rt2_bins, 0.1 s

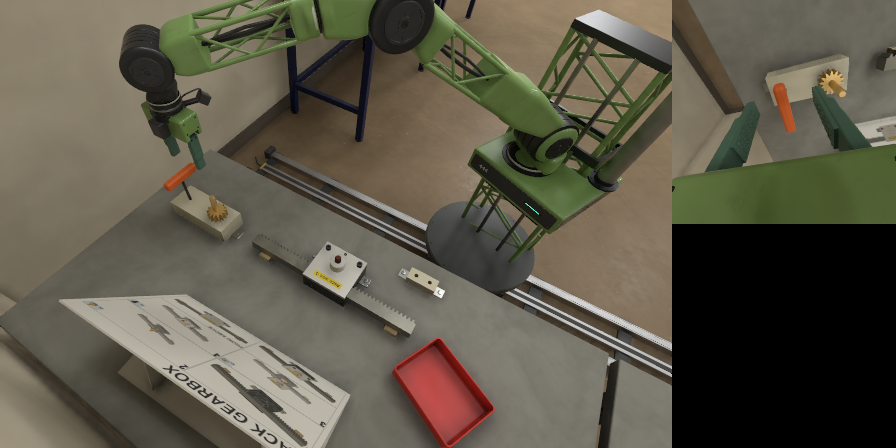R 1036 -327 164, 0 0 -100, -43 90 0, 70. Base. Camera 1104 367 763, -35 -48 -81, -84 55 4

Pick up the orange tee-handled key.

0 129 129 126 128 128 128 83 128 128 128
